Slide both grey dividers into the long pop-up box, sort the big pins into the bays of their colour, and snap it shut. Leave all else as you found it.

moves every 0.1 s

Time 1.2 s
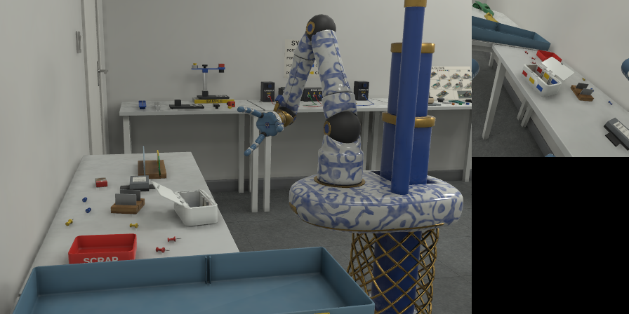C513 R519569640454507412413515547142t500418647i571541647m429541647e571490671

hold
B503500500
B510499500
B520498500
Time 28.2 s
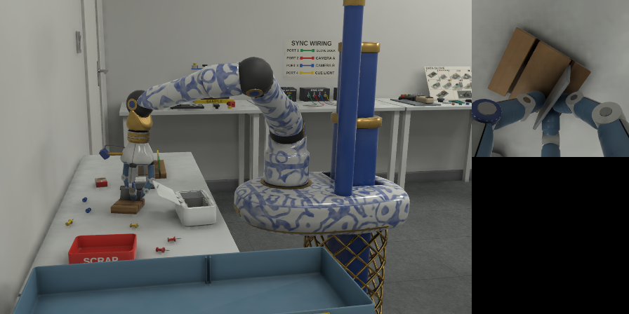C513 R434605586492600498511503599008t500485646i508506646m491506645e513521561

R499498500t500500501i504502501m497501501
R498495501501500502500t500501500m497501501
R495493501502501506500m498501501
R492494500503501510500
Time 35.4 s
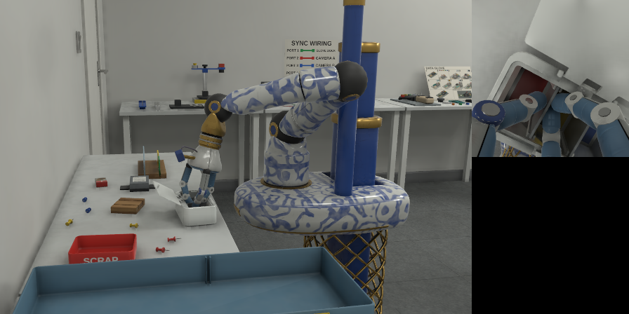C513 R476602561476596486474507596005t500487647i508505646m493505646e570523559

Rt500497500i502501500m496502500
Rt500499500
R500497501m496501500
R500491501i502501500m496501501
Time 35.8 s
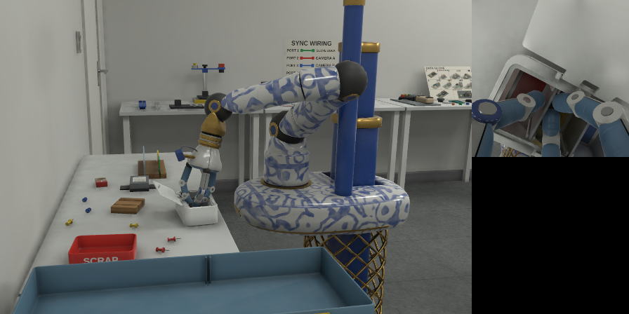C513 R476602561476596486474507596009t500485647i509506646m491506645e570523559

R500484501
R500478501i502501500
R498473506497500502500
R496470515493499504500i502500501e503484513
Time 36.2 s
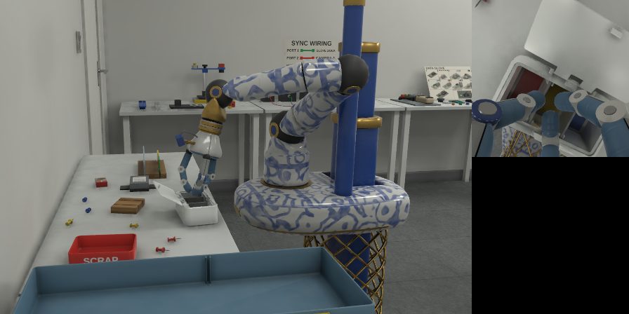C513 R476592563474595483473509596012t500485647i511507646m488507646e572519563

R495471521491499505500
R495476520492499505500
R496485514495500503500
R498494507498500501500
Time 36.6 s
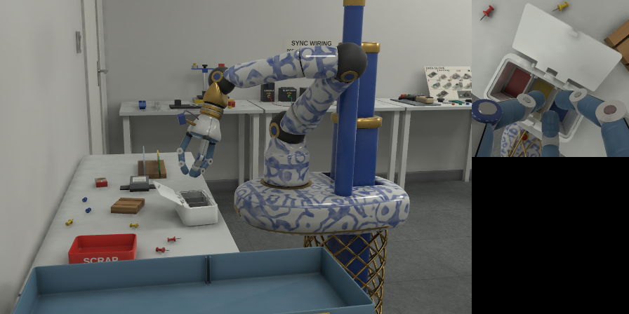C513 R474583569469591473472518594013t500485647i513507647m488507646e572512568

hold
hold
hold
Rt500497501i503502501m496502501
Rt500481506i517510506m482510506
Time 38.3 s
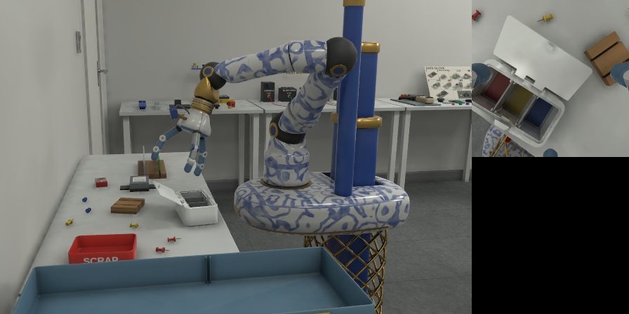C513 R464580573465590474462511592124t500430647i561535647m439535647e565509568

R456492519505489513500t500506500i491495500m509495500e467487503
R454495519507489514500t500505500i490494500m509494500e466488503
R453499520509490513500t500505500i490494500m510494500e464490503
R453501519510490512500t500506500i490494500m509494500e461493503
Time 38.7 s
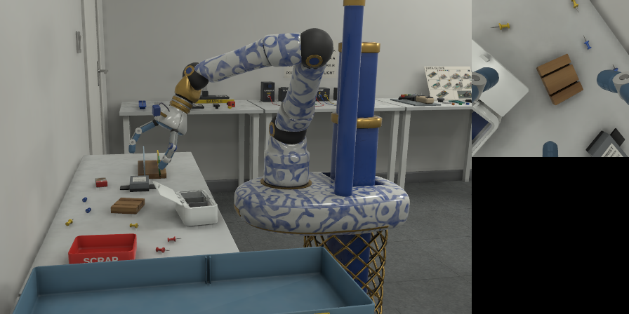C513 R445578581454586477447494585101t500438647i549528647m450529647e551504569

R452504520510489510500t500507500i490494500m510495500e458496503
R452507520511489508500t500508500i490494499m510494500e453500502
R452510520512489505500t500509500i490494494m510494496e450505501
R452512519512488502500t500509500i490494490m510494491e447511500
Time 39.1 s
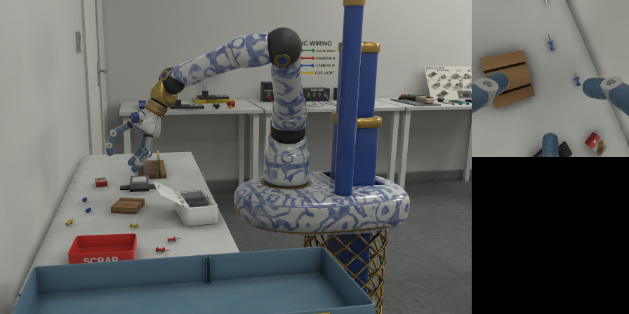C513 R425581589450585483435476572074t500448647i536520643m463521645e531503570

R453516519512488499500t500508500i489494488m511494488
R456520518512488495500t500510496i491495492m510494490
R460523516511488493500t500511491i496498495m504498494
R465527514510489491500t500512488i497498498m503498497
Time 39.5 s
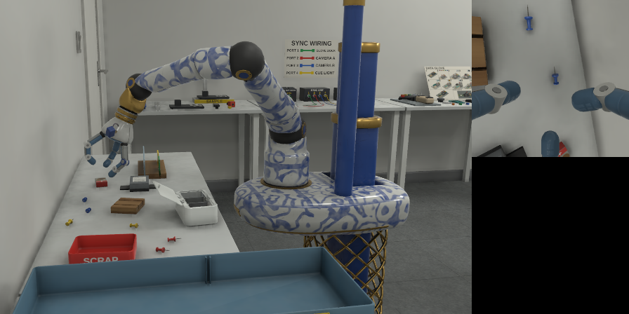C513 R409589595458590488423471558051t500460642i526515633m473515633e508512571

R472527511509490491500t500512490m502499499
R481524508507492492500t500509498i494496497m507496497
R489517505504495495500t500495505i499500500m501499500
R496508502502498498500t500496501i501501501
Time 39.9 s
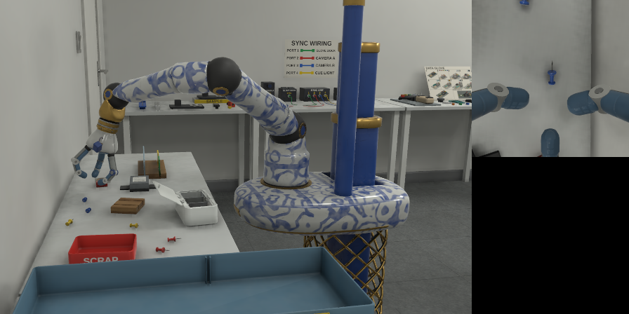C513 R400598599469595494414475545039t500469637i522513631m478513631e494522573

Rt500501496
Rt500505495m499501501
R500500500t500506496i492495496m508496496
R498503499501498497500t500502499i496498500m504498500
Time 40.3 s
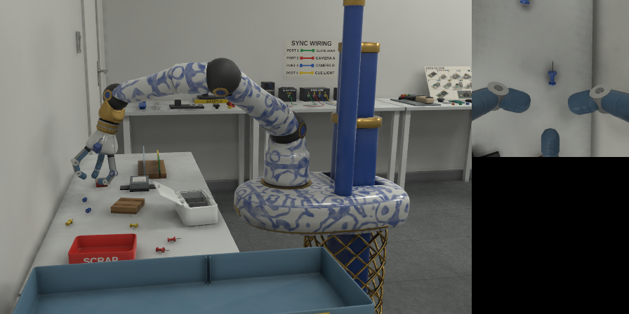C513 R400599599470595494414476545035t500472632i521512631m479512631e494522573

R494510498502496492500t500506500i497498501m503498501
R491515499503494488500i498499502m502499502
R490518499504492486500i496498501m503498501
R491518499504492486500t500504500i496498500m504498500
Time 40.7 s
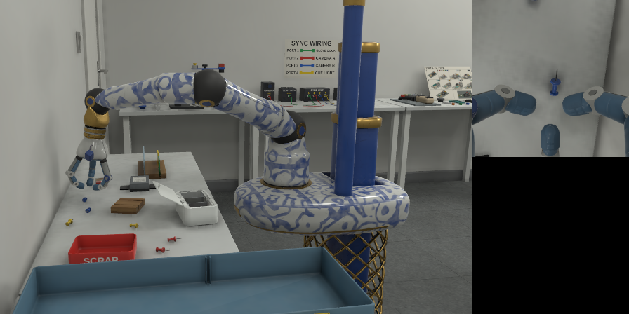C513 R397605598487599497407489535027t500477632i518510633m482510633e484530577

R493518499504492486500t500504500i495497500m504498500
R496518499503494489500t500504500i495497500m504497500
R498518500t500504500i496497500m504497500
R499515500500499499500t500504500i495497500m504497500
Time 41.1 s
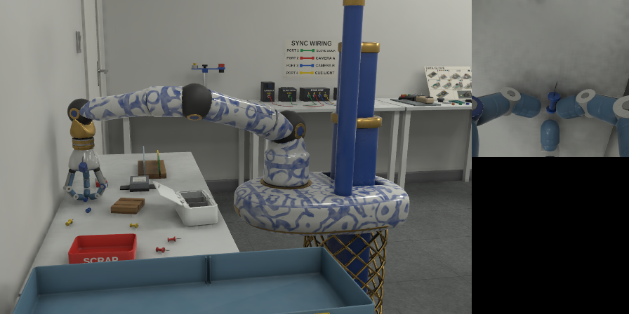C513 R396613598500600500404500528016t500482633i512507633m487507633e475539582

Rt500504500i495497500m505498500
Rt500504500i495497500m505498500
Rt500504500i495498500m505498500
Rt500505500i495498500m504497500
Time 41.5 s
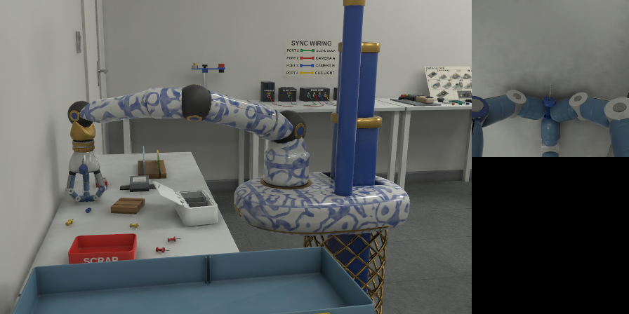C513 R396614598500600500404500528005t500487633i507504633m492505633e475540582

Rt500500499i499499499m501499499
R500501500t500502498i497498497m504498497
Rt500504496i494496494m507496494
Rt500506496i492495493m508496493
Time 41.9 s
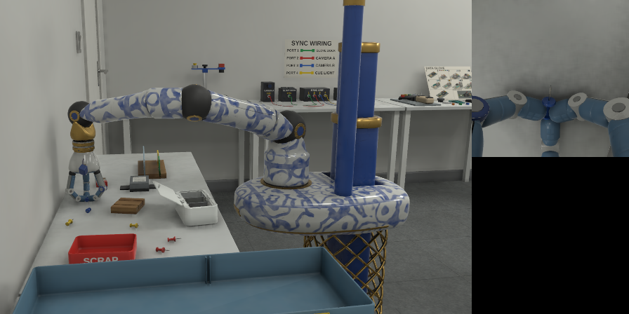C513 R396614598500600500404500528003t500487632i507504632m493504632e475540582

Rm507496495
R500499500i492496495
R500496500
R500490500
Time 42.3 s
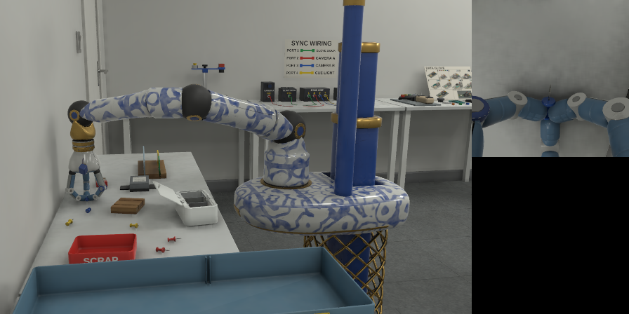C513 R396613598500600500404500528003t500488632i506503632m493504632e475540582

R500484500
R500480500
R500479500
R501484500
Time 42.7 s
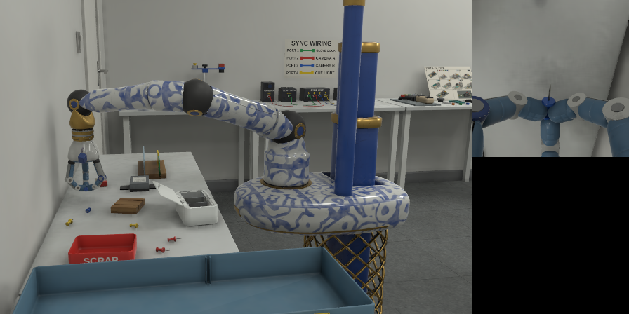C513 R396605598500600500404500528003t500488632i506503632m493504632e476536583

R501492501
hold
hold
hold
R509489497499502505500
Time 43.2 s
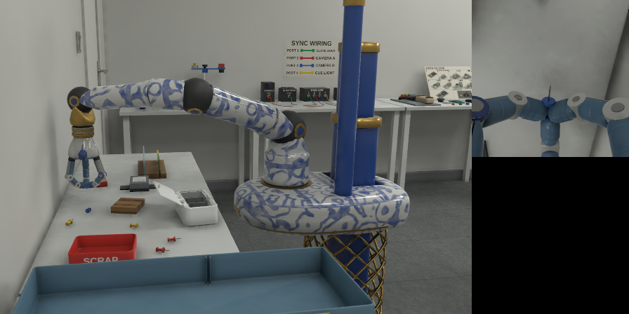C513 R396604598500600500404500528003t500488632i506503632m493504632e476536583

R520478494497504511500
R534472491496505515500
R542476490495506515500
R548480488495506513500
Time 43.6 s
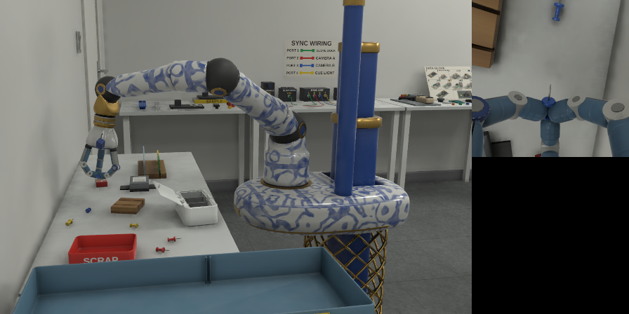C513 R407595595481598495408484535003t500488632i506503632m493504632e496520572

R551484487494506511500
R552489487494506507500
R553492486495507504500e558480494
R552495486496507499500e552488494
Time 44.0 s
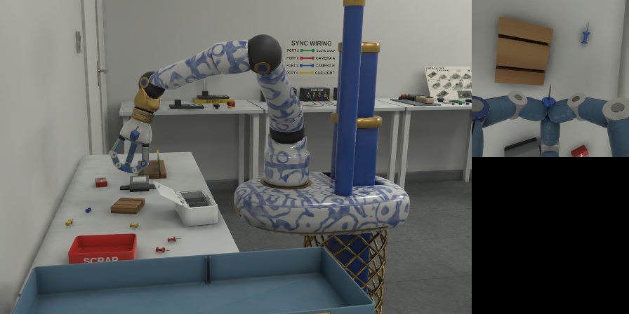C513 R426590590469594489413476544003t500488632i506503632m493504632e522507569

R552497485498506495500e546494494
R551499486500506490500e539499493
R551501485501506487500e534505492
R551505485503507485500e529509490
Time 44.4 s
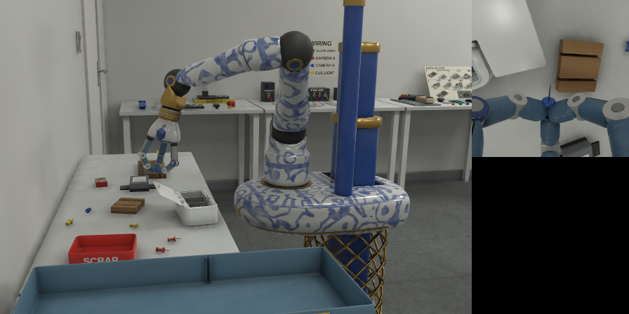C513 R448589585475596489416484552003t500488632i506503632m493504632e540506567

R550509485504507484500e526511489
R547515486505506485500e522513489
R541519488506506487500
R527521491505505491500
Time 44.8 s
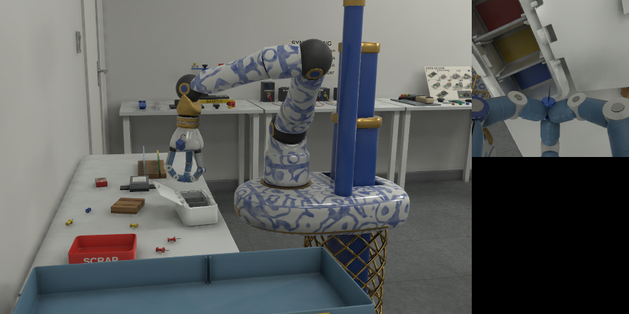C513 R471595579496600498420498560003t500488632i506503632m493504632e550511563

R513520496
R504513499501501498500
hold
hold
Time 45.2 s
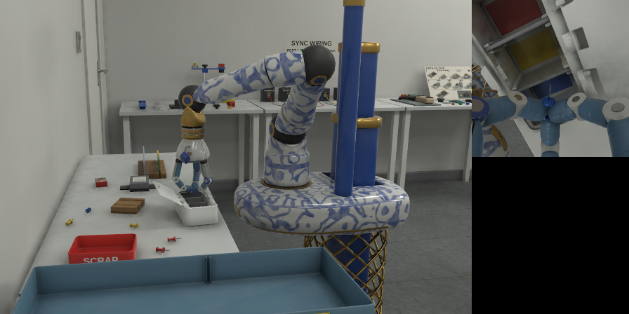C513 R474600578500600501422499562003t500488632i506503632m493504632e551514561

hold
R500500500t500502499i496498497m504498497
Rt500499500i499500500m501500500
Ri501500500m499500500
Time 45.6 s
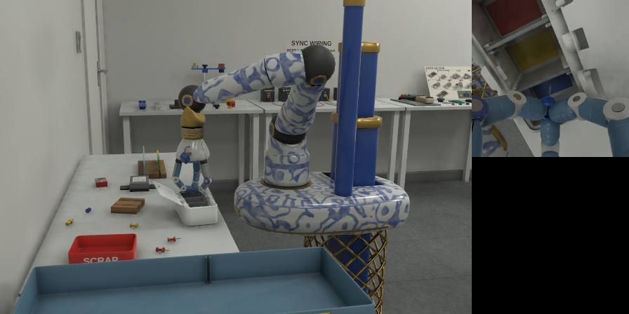C513 R474600578500600501422500562004t500486632i507504633m492504632e551514561

R500499500t500499500i501501500m498501500
Rt500498499i502501499
R500498500t500497499i502501499m498502499
R500497500t500491500i510506500m491505500
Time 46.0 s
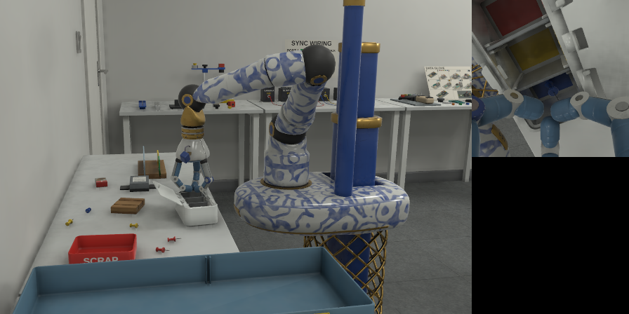C513 R474600578500600501422500562010t500483631i509505632m490506632e551513561

R500494499t500487501i514509500m487508500
R497482497499500500500t500488502i514508501m487508501
R493470493499499501500t500494501
R483467483499499502500t500499500e496496502
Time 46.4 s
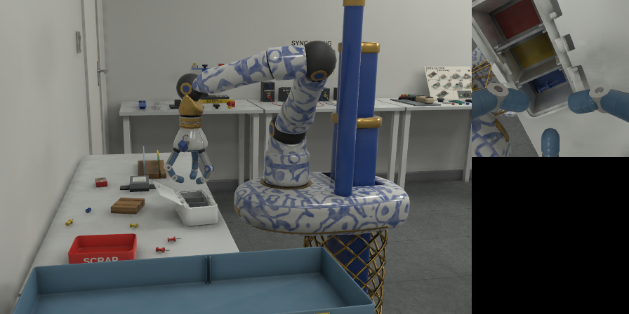C513 R472591576499600499421499561040t500471633i524513633m476514633e552511563

R474471472498499502500e487501497
R467479465498500502500e478505494
R465487463498500502500e474508494
R464496461498499502500e471511492
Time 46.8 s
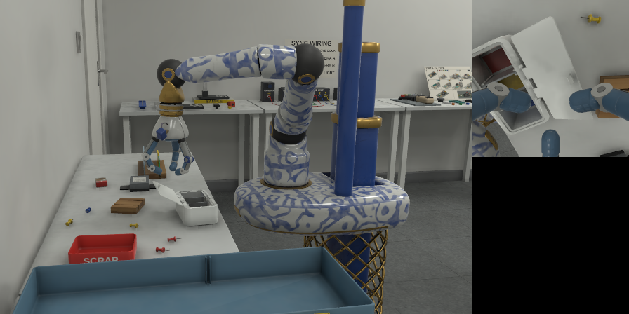C513 R459583561496600497421499561041t500472633i525514633m475514633e544513561

R463504461497499503500e470515491
R465513462497499503500
R469520466497499503500
R478524477
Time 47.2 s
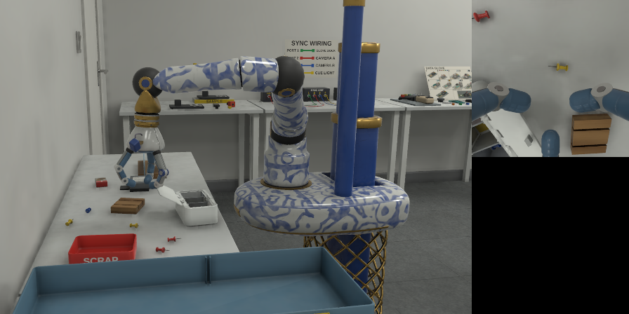C513 R445589546493600495420498560041t500472633i525514633m475514633e532520556

R488525488
R496523495
R499519499499500501500
R500511500
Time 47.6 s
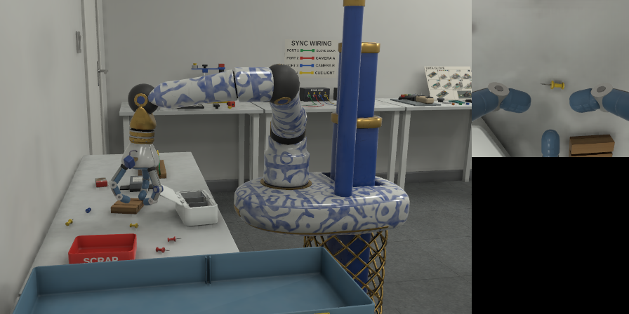C513 R443597544493600494420498560041t500472633i525514633m475514633e529525554

hold
hold
hold
R496505501500507499500t500507500i495498500m504497500
R493511501501514498500
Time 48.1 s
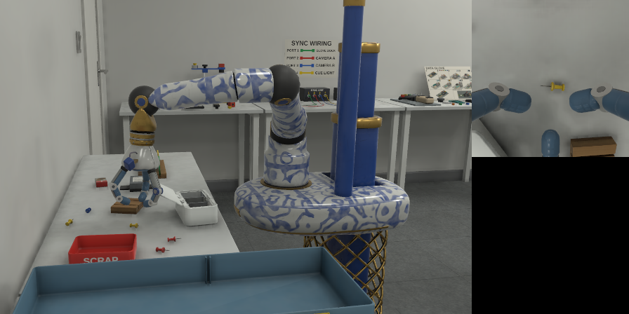C513 R443599544493600494422498563038t500473633i524513633m476514633e528526554

R492515501502517497500i495498500m504497500
R493514501502518497500t500503500i496497500m505497500
R493514501501518496500t500500499i497498498m504498498
R493514501501518497500t500507496i489493493m511494493
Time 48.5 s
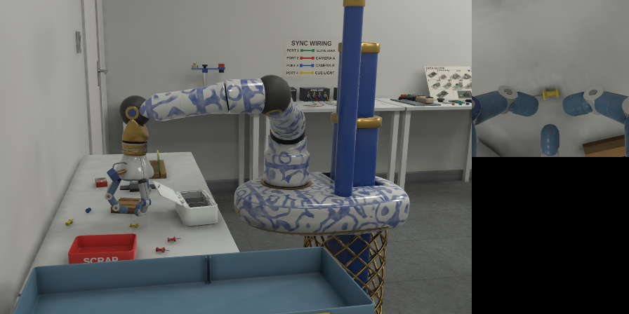C513 R440605545496600498441499581026t500479632i518510632m482510632e523532552

R494514500501518497500t500499499i498499499m502499499
R496514500501516497500t500505498i493496497m507496497
R497514500501510498500t500498503i505503504m496503504
R499512501t500499502
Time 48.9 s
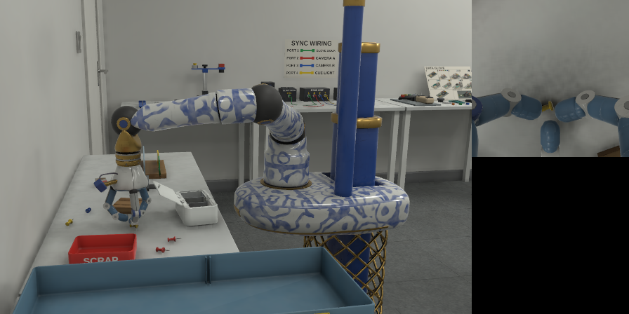C513 R438611545500600500459500591015t500483631i512507630m488507630e518537551

R500507500i505503503m495503503
hold
hold
hold
R501502500t500505500i496498500m504497500
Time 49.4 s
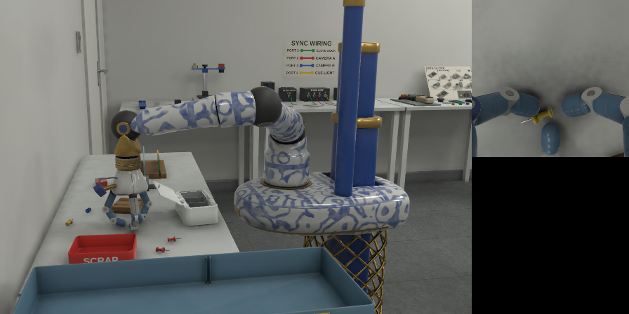C513 R438613545500600500460500592024t500480632i517510633m483510633e518538551

R501504500
Rt500505500i496497500m504497500
Rt500504500i496497500m505498500
Rt500504500i496498500m504498500
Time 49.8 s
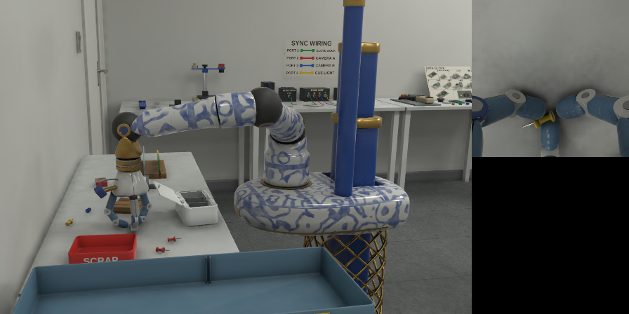C513 R438614545500600500460500592012t500487632i513507633m488507633e519539551

Rt500504500i496498500m504498500
Rt500504500i496498500m504497500
Rt500499500i496498500m499500500
Ri496498500m499500500
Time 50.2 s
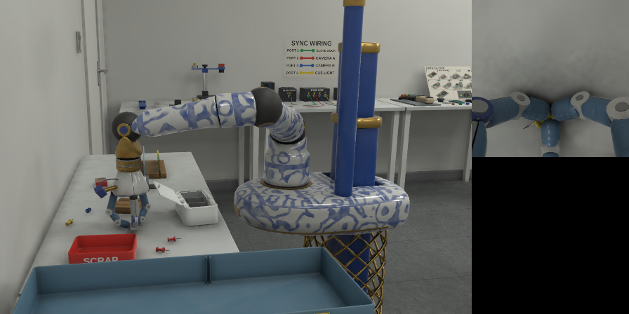C513 R438614545500600500460500592005t500489633i509505633m491506633e519539551

Rt500503499i498499498m503498498
R500498500t500506497i496498496m507496496
R500494500t500508496i494496495m510495494
R500487501t500506496i493496494m508495494
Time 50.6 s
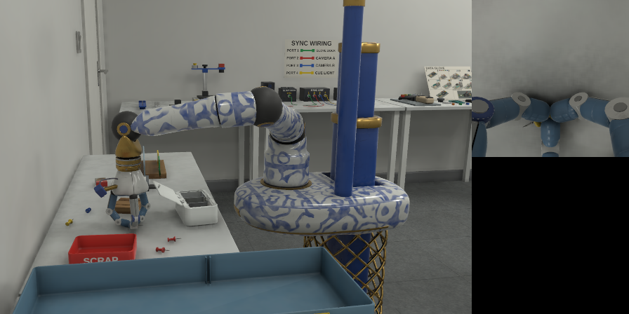C513 R438613545500600500460500592002t500491632i507504632m492505632e519538551

R500481501m507495495
R500479500
R500481500
R500488500
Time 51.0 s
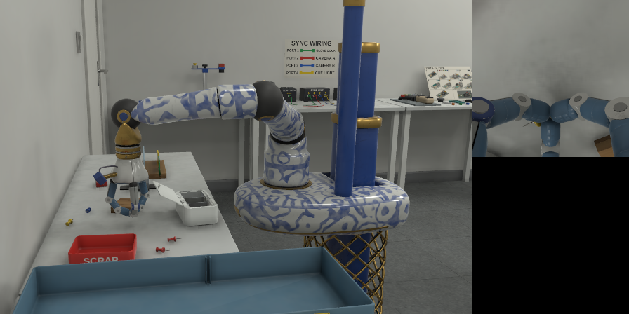C513 R438605545500600500460500591002t500491632i507504632m492505632e519534552

hold
hold
hold
R503483503500503500500
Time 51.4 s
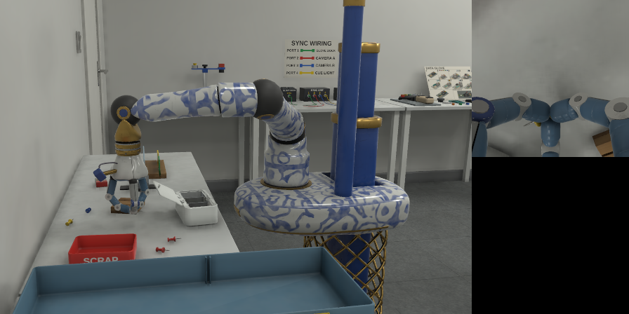C513 R438603545500600500460500592002t500491632i507504632m492505632e519534552

R508466505500505500500
R515455509500507500500
R522454512500508500500e522478505
R530458517500508500500e530478504
